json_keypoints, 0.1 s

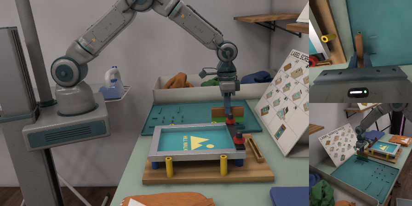R 615 -194 887, 0 0 -100, 39 92 1, 17. Base. Camera 148 -1045 1256, 20 93 -32, 96 -25 -10
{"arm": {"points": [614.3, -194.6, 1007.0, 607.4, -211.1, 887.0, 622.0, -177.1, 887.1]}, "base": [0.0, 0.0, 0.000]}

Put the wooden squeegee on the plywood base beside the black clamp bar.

{"arm": {"points": [612.0, -218.0, 1050.9, 607.4, -226.6, 930.9, 618.0, -209.7, 930.9]}}
